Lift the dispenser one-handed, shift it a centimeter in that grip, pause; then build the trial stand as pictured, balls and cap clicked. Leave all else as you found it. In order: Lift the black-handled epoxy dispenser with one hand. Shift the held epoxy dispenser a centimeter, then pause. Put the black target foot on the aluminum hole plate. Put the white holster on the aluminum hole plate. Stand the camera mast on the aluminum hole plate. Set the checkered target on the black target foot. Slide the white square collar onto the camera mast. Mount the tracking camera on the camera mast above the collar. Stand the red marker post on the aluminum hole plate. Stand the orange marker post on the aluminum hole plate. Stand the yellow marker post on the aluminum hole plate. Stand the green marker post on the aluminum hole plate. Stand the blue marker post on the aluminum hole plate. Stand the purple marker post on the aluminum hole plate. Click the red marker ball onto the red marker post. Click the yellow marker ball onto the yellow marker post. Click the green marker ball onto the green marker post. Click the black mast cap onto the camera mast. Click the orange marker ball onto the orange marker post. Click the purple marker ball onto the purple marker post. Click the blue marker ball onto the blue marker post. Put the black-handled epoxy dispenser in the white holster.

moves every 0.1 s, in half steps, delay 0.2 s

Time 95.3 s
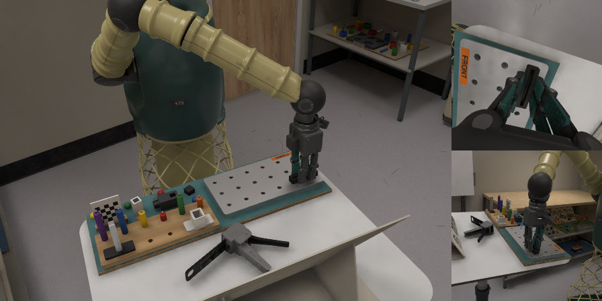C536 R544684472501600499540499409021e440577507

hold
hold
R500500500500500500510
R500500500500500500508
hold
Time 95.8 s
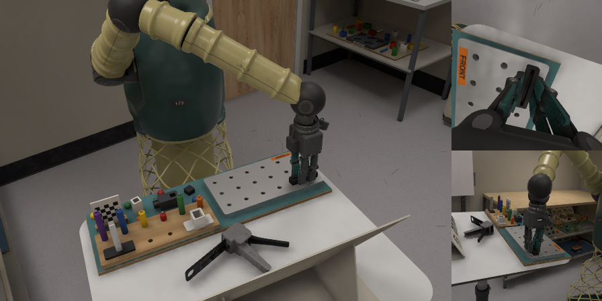C536 R544684472501600499540499409021e440577507

hold
hold
hold
R500480500
R496460498500498500500
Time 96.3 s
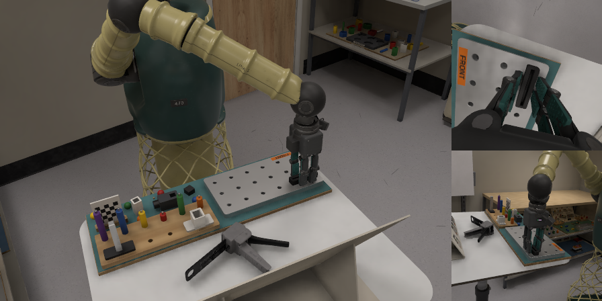C536 R544684472501600499540499409029e440577507

R478446490500488500500
R460446481500474500514
R447460470500466500500e438492477
R442476468499464502500e437502470
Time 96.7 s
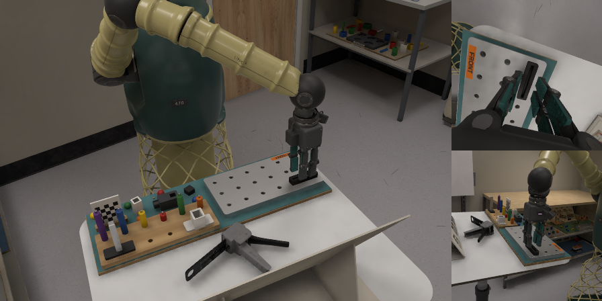C536 R541676471501600499546499411029e433573507

R442488468499462502500e437506470
R441492470502462501500
R440494467502462501500
R440496467500464500500
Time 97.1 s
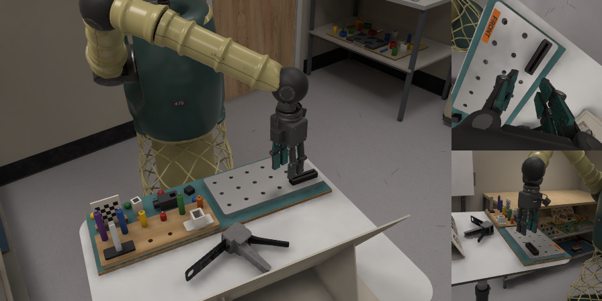C536 R529671464501600499569499427043e419574500

R442498468499464502500
R442496468499462502500
R443496471499462502500
R442496468500462500500e440518478
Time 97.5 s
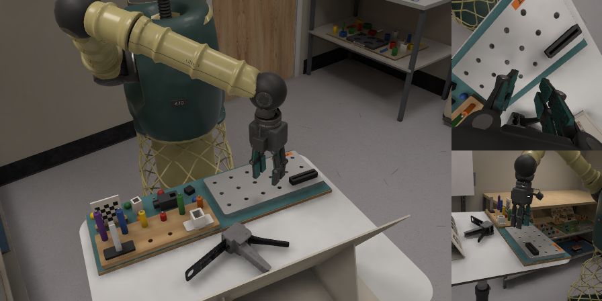C536 R516670457501600499586499449043e407576496

R440498467500464500500e438520477
R440498467500464500500e441520481
R442498468499462502500e445518487
R442496468499462502500e447518488
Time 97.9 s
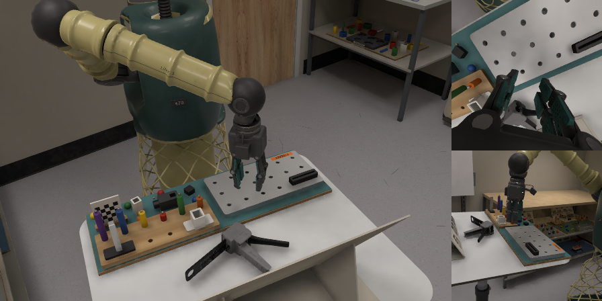C536 R503670450501600499597499475043e393580491

R441498470499462502500e447518488
R442500468500464500500
R442502468500464500500
R442502468499462502500
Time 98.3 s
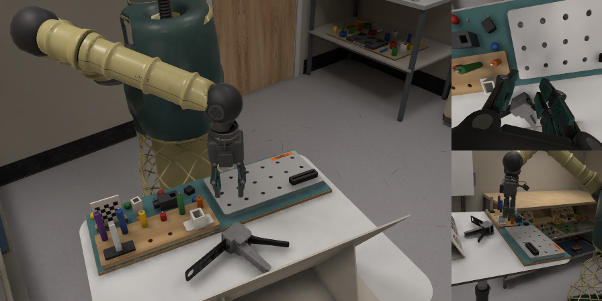C536 R490669443501600499600499504043e381584489

R443508471499462502500
R448516473500466500500e455530489
R461522479500476500500e465528489
R477524488499486502500e482520492
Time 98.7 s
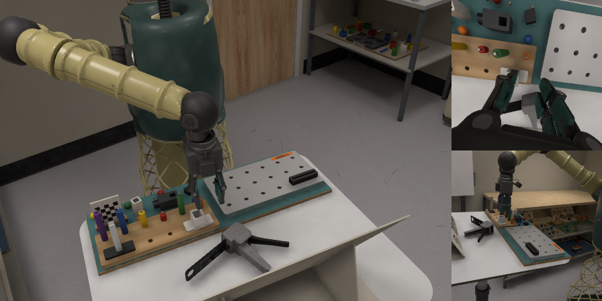C536 R478670437501600499595500532043e370589487

R493516497499494502500e495508496
R500506500
hold
hold
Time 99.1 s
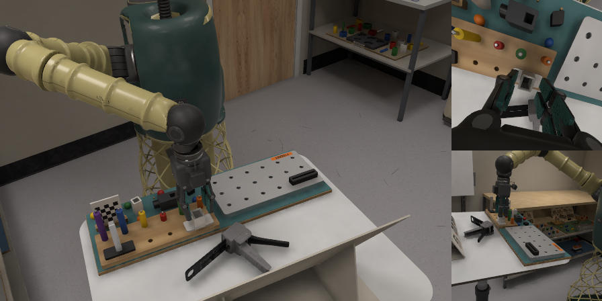C536 R473674434501600499591500541043e368592486

R499518502502502501500
R499536502
R498540499
R500528500
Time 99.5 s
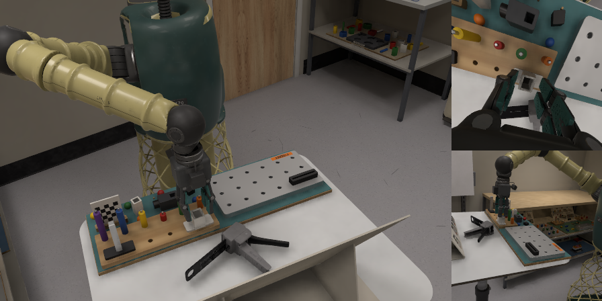C536 R473677435500600500592500540043e368593485

hold
R501504503
R500500500
R500500500500500500472
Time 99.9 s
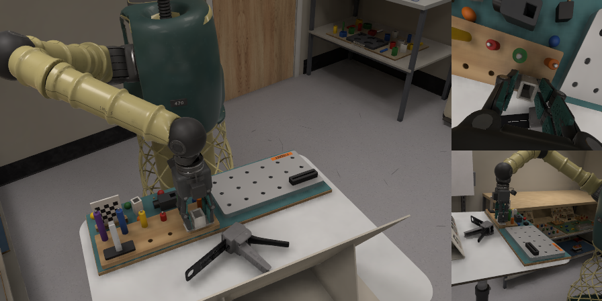C536 R473682434500600500592500540043e368594485

hold
hold
hold
hold
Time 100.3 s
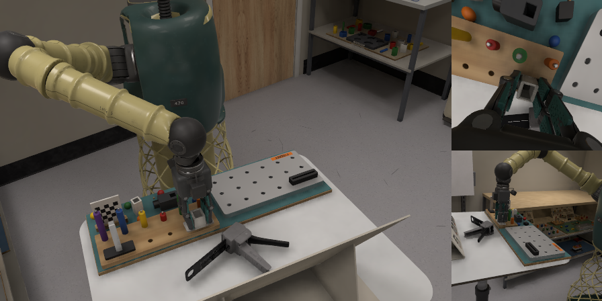C536 R473682435500600500592500540029e368594485

R500500500
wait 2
R500482500
R505464504
R525454522e512482507
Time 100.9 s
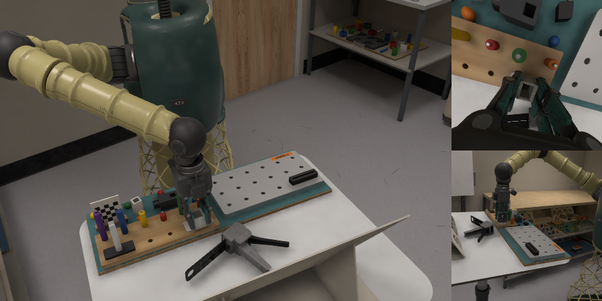C536 R473682434500600500592500540029e368594485

R550456541
R568470554
R576480562
R579488565e557484505
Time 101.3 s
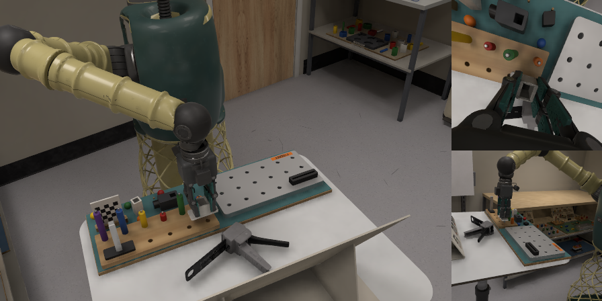C536 R480673440500600500592500540029e374589487

R579490563e557488503
R578496562e561488505
R579494563e562488508
R580494566
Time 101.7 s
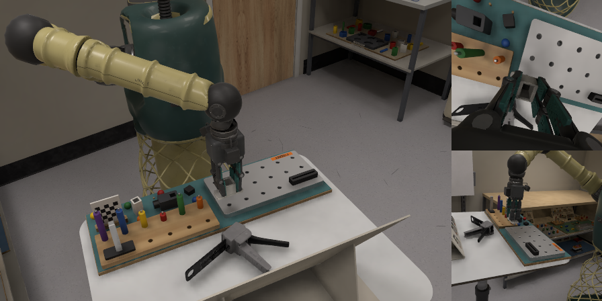C536 R497671453500600500592500540029e387585488

R579496565
R577500564
R576502562e565496511
R567512556e560502509
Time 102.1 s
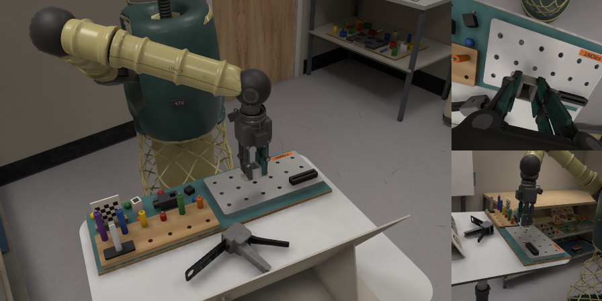C536 R514670467500600500592500540029e402582491

R552522545e550506506
R532528527e530510500
R511526509e512510497
R501516503e502506496
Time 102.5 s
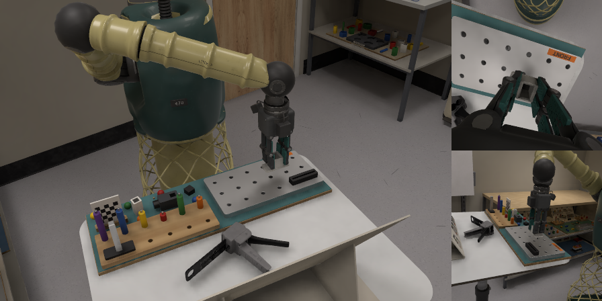C536 R527673478500600499592501540029e413583492

Re499502497
hold
hold
R500506500498500499500
